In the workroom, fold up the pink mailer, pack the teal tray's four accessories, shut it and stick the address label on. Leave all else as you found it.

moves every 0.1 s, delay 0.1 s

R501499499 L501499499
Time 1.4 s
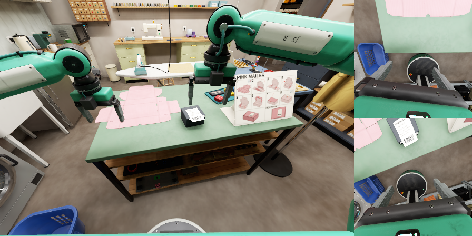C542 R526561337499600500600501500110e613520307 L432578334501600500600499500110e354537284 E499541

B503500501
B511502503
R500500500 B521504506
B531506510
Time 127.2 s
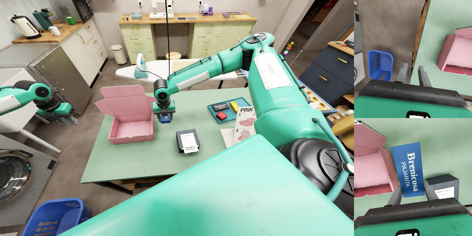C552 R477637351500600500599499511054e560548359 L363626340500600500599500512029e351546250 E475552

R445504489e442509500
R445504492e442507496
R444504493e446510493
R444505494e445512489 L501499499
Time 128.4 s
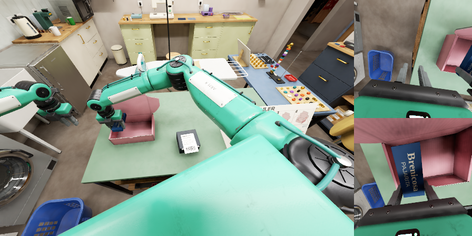C552 R415644342501600500599499511054e504560346 L364628340500600500599500512029e351547250 E475552

hold
hold
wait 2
R502499500
R503499500
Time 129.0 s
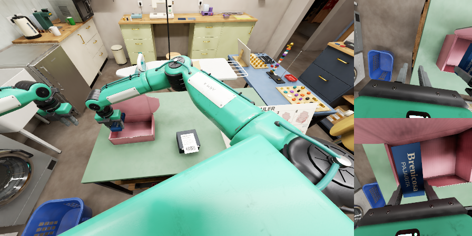C552 R414644343500600500599500511054e504560346 L364627340500600500599500512029e351547250 E475552

R503499500
hold
hold
R502516504
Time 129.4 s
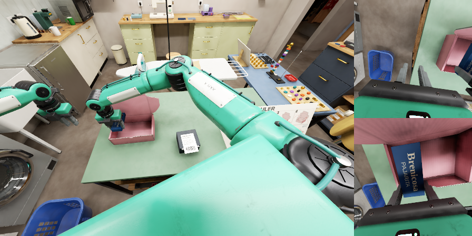C552 R415644343500600500599500511054e504560346 L364627340500600500599500512029e351547250 E475552

R503533507
R503540505e496526494
R501538501500500501500e492524492
R501535499e494523492
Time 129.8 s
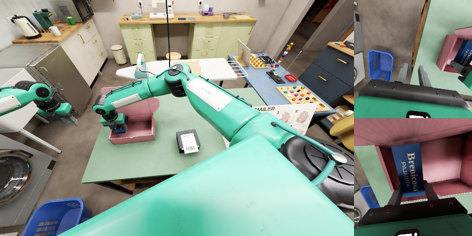C552 R415659345501600500599499511054e502570344 L364627340500600500599500512029e351547250 E475552

R501529499e494521492
R502522500
R502514500
R501507500
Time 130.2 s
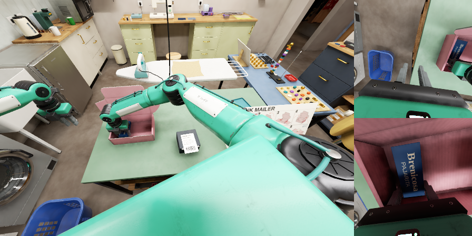C552 R416671345500600500599500511054e501577342 L364627340500600500599500512029e351547250 E475552

R501501499
hold
hold
R501499500
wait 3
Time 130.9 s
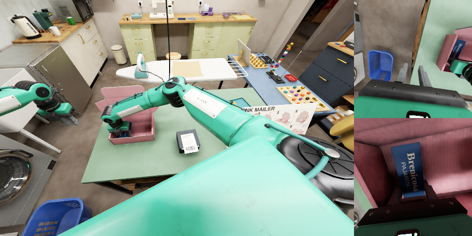C552 R415672345500600500599500511054e501578342 L364627340500600500599500512029e351547250 E475552

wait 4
R501499499500500500510
R501499499500500500508
hold
hold
R502494500
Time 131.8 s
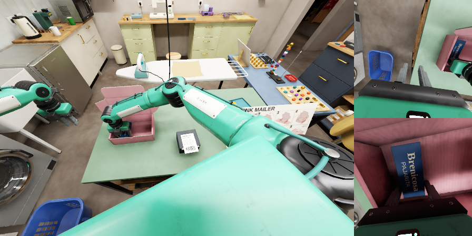C552 R415672345500600500599500511062e501578342 L364627340500600500599500512029e351547250 E475552

R502478499
R503461499
R511450500e514470514
R523448501500501500500e523464518
